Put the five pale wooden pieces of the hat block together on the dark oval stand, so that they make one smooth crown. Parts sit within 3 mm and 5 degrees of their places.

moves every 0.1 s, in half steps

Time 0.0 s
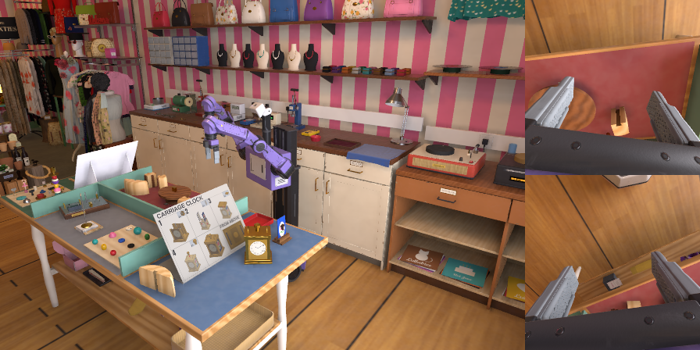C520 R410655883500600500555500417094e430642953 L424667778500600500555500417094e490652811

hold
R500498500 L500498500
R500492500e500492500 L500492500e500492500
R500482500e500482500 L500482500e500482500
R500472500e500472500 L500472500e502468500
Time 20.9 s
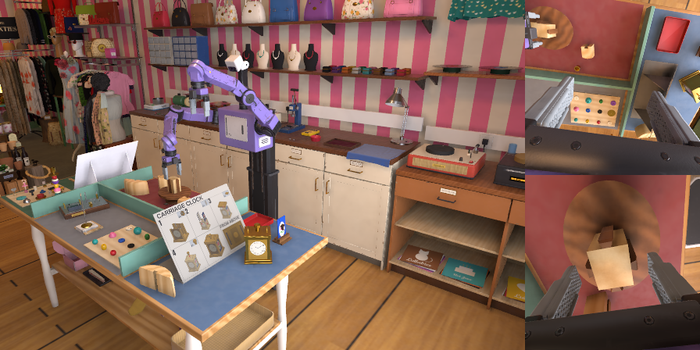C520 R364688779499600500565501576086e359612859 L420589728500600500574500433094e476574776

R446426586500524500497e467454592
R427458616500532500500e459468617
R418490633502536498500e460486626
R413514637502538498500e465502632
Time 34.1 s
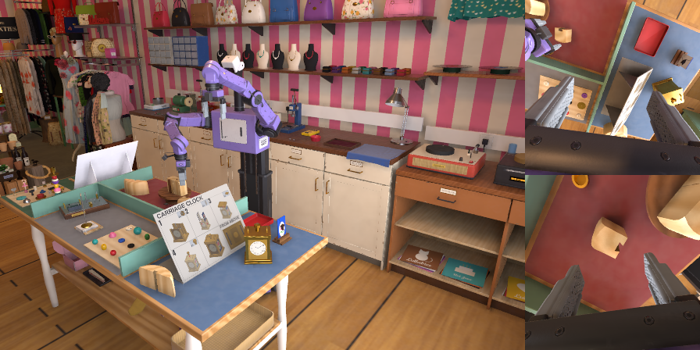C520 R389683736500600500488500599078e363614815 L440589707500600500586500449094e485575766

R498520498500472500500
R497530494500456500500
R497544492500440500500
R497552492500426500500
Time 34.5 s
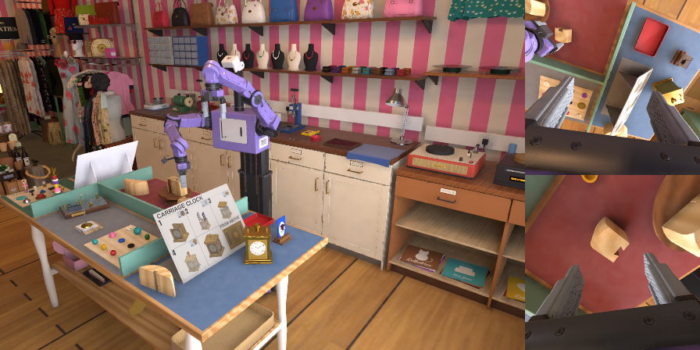C520 R388687735500600500467500595078e363617814 L440589707500600500586500449094e485575766

R497558492500420500500e503552492
R497558492500418500500e505554493
R497554492500424500500e507550493
R497546492500434500500e508540497
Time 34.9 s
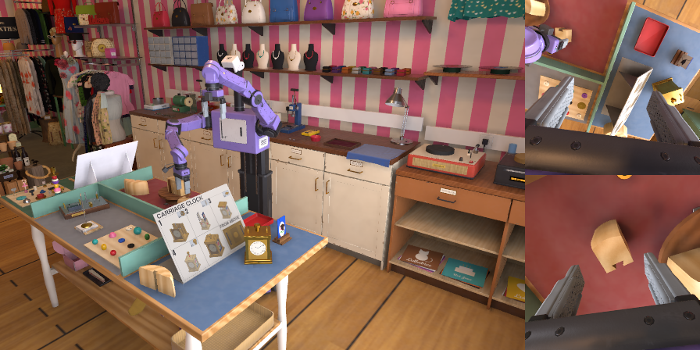C520 R388696734500600501430499571078e364626813 L440589707500600500586500449094e485574766

R499534494498450500500
R500522496498466500500
hold
hold
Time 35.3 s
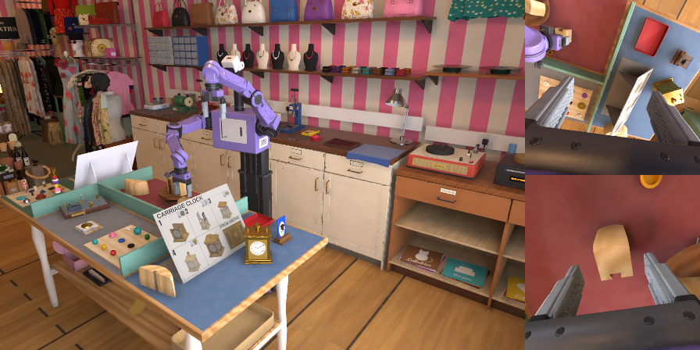C520 R388701733500600500415500552078e365629812 L440589707500600500586500449094e485574766

R500502500
hold
hold
R500508502
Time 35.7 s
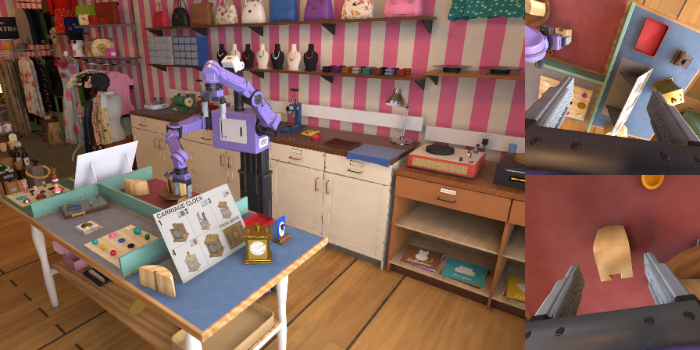C520 R388701733500600500414500552078e365630812 L440589707500600500586500449094e485574766

R500516502
R500532502
R500542502500502500500
R500548502
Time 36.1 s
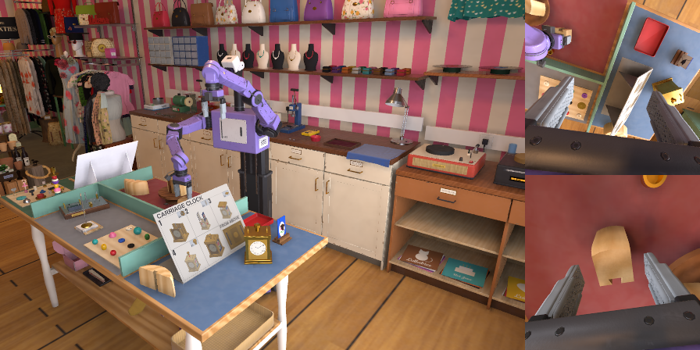C520 R388705733500600500415500552078e366631812 L440589707500600500586500449094e485574766

R500544502
R500536502
R500526500
hold
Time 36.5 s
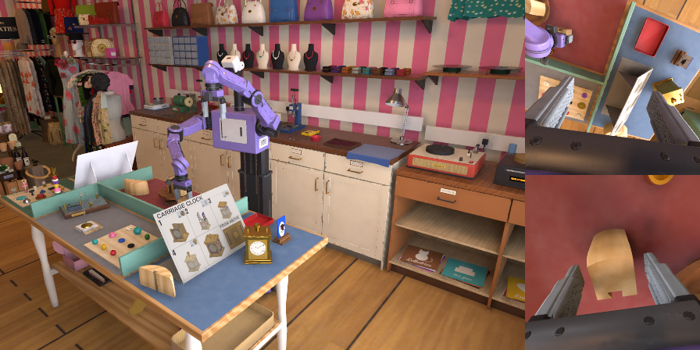C520 R388712734500600500415500553078e367634812 L440589707500600500586500449094e485574766

hold
hold
hold
R500500502500500500460
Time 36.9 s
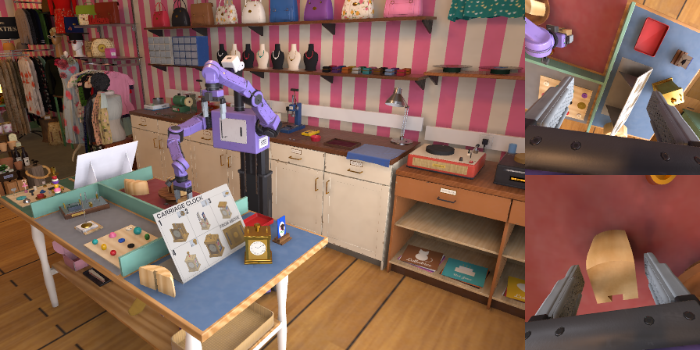C520 R388713733500600500415500553078e367635811 L440589707500600500586500449094e485574766

R500500502500500500460
R500500502500500500460
R500500500500500500460
R500500500500500500490
R500500500500500500490
R500500500500500500490
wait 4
R500486500
R500470500e494490501
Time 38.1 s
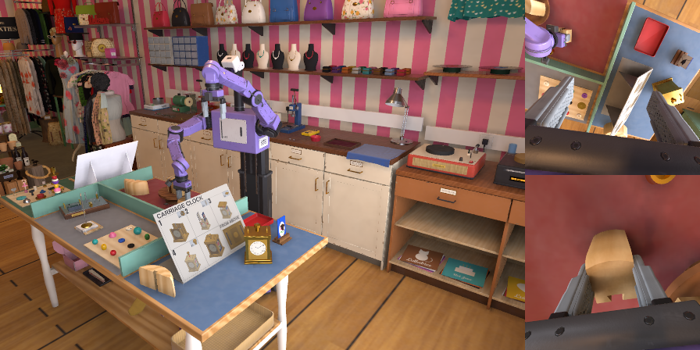C520 R388713734500600500415500553049e367635812 L440589707500600500586500449094e485574766

R500436500e486474505
R500404500e484458506
R500368500e483436508
R498348504500504500500e485424510
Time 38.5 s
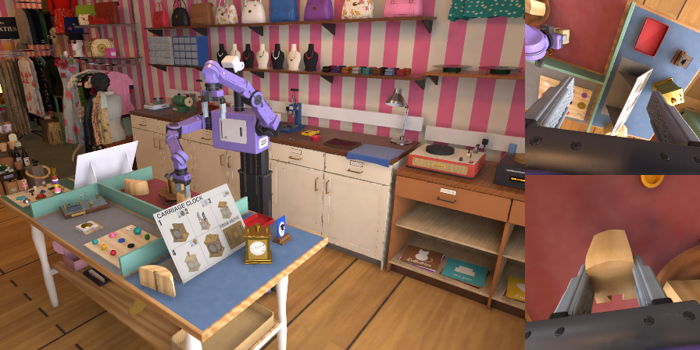C520 R387700733500600500415500553049e364629813 L440589707500600500586500449094e485575766

R492338517500516500500e476414522
R479344534502532500500e467412537
R460376562502556500500
R446414584502576500500
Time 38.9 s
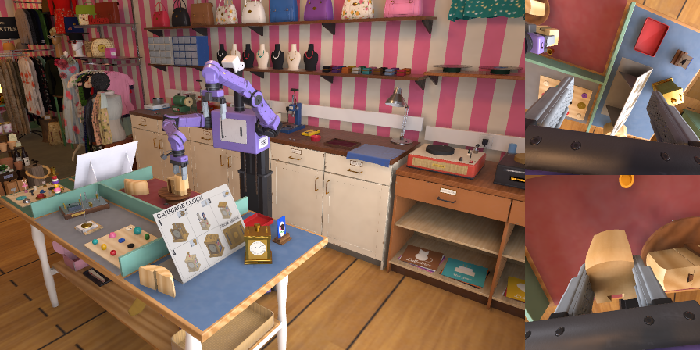C520 R385675738500600499423500564049e359615818 L440589707500600500586500449094e485575766

R435454601502590500500
R432476605502596498500e433456597
R432488607502598498500e438466603
R432492607502598500500e446472604
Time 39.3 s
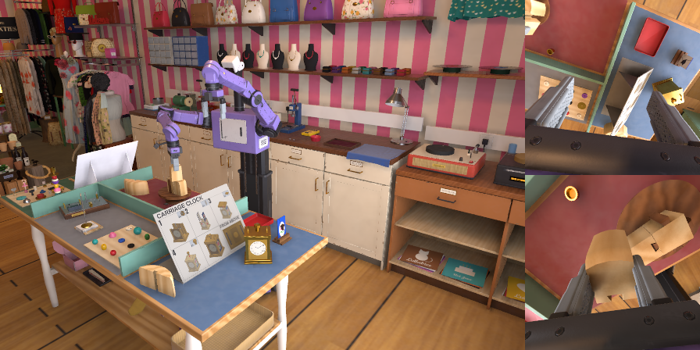C520 R374669754500600499465501594049e348606833 L440589707500600500586500449094e485575766

R432492607502598500500e454474605
R432494607502598500500e460478608
R432494607502598500500e466484610
R434500605502596500500e472492609
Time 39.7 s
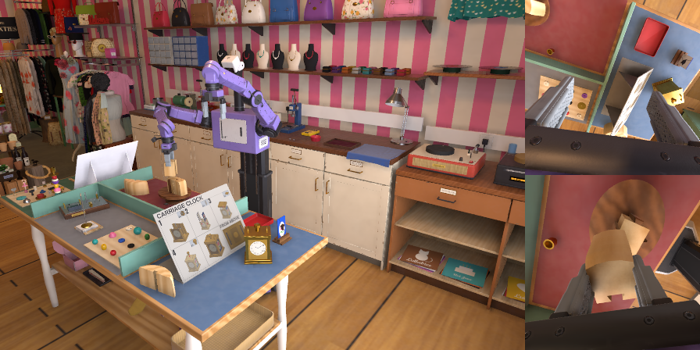C520 R363668771500600499518501598049e341603851 L440589707500600500586500449094e485574766

R439512596502590500500e477504599
R448526583502578500500
R463536558502554500500
R479538534502532500500
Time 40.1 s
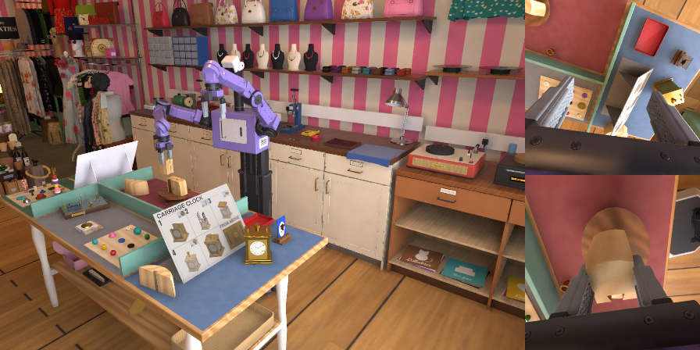C520 R354671785500600500560500580049e338604866 L440589707500600500586500449094e485575766

R491528515
hold
hold
hold
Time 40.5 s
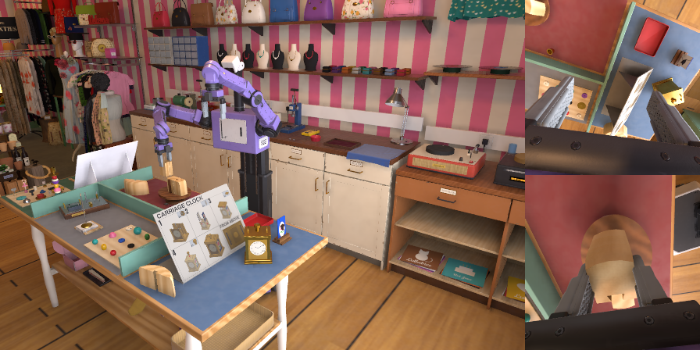C520 R353675787500600501564500577049e337605868 L440589707500600500586500449094e485575766

hold
R500500500
R500504500
R500508500
R500510500
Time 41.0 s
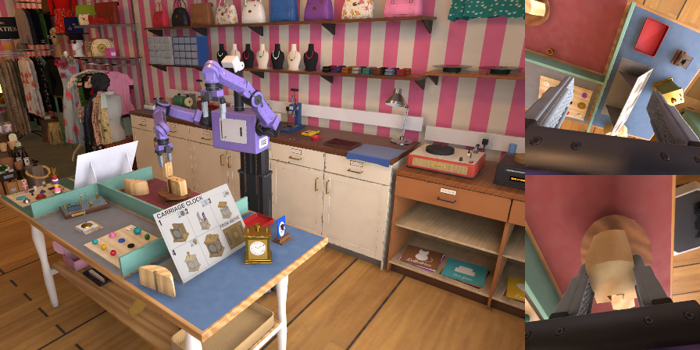C520 R353676787500600501564500577049e337605867 L440589707500600500586500449094e485575766

R500510500
R502510500
R502510500
R502510500
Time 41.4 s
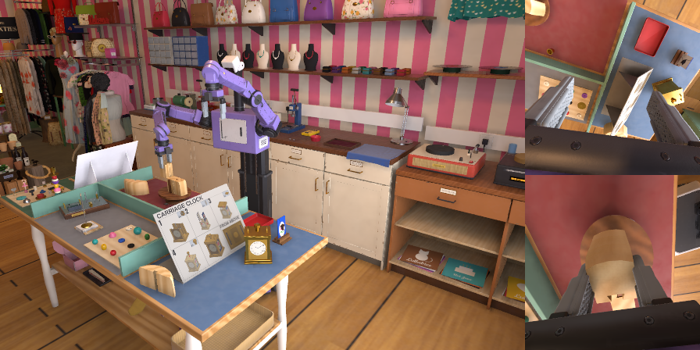C520 R353678787500600501564500577049e337606867 L440589707500600500586500449094e485575766

hold
R500504500
hold
hold
hold
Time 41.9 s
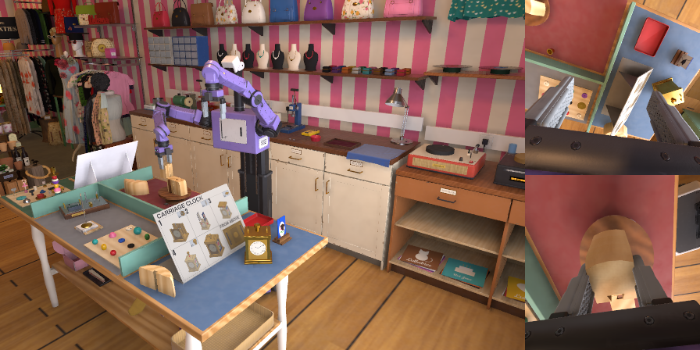C520 R353679787500600501564500577049e337606867 L440589707500600500586500449094e485575766

R502508500
R502518500
R502538500
R500550500
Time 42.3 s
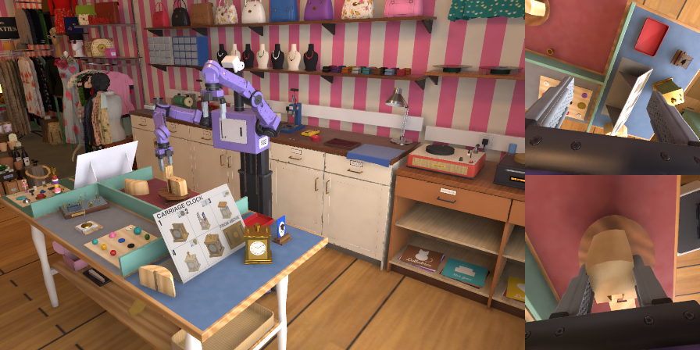C520 R354682787500600501564500577049e337607866 L440589707500600500586500449094e485575766

R500562502
R500564500498500500500
R500562500e495526490
R500554500498498500500e495526492
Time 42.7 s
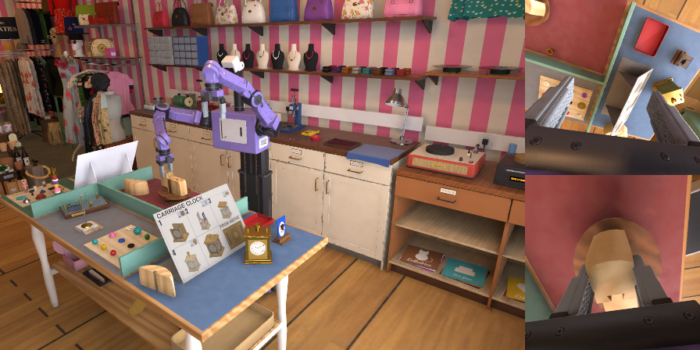C520 R353691787500600500564500577049e336610864 L440589707500600500586500449094e485575766

R500544500
R500530500
hold
R500506500500500500519
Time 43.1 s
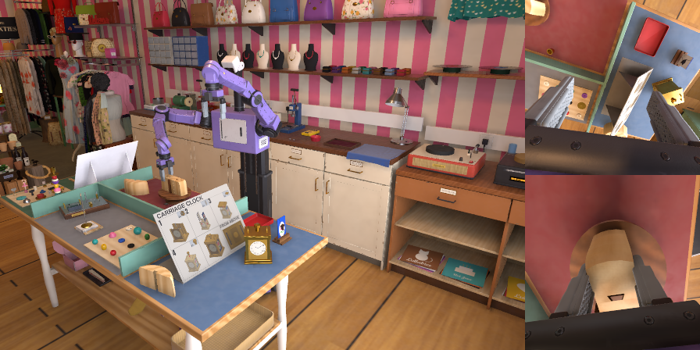C520 R353698787500600500564500577049e336613863 L440589707500600500586500449094e485575766

hold
hold
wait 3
R502488502
R502472502
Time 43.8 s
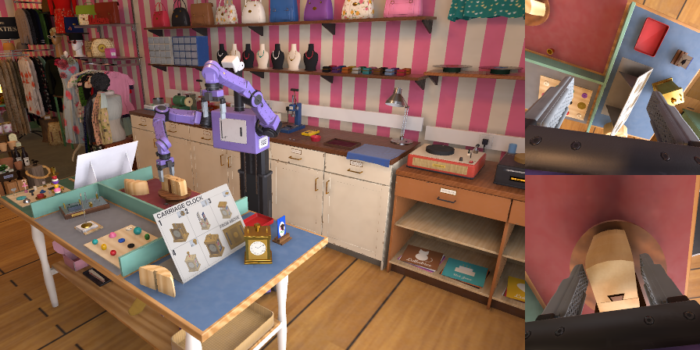C520 R353698787500600500564500577068e336613863 L440589707500600500586500449094e485575766

R500442502
R494416503
R475394508500496500500e503472536
R448390519500490500503e501484550
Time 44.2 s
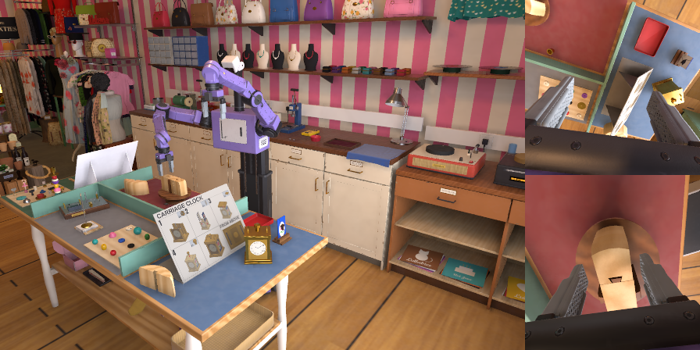C520 R353688787500600500564500577068e336609867 L440589707500600500586500449094e485575766

R411424531500482500500
R381472542500478500500
R362516550502474500500
R356542552502474500504
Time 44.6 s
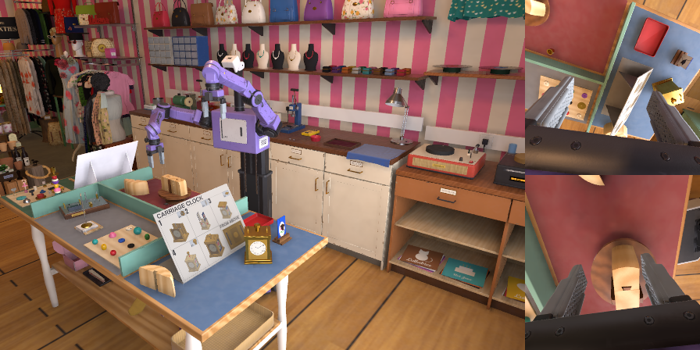C520 R336678793500600499554501584071e336611876 L440589707500600500586500449094e485574766

R356552552502472500500
R358558550500474502500
R358560550500474502500e498534516
R364564549500474502500
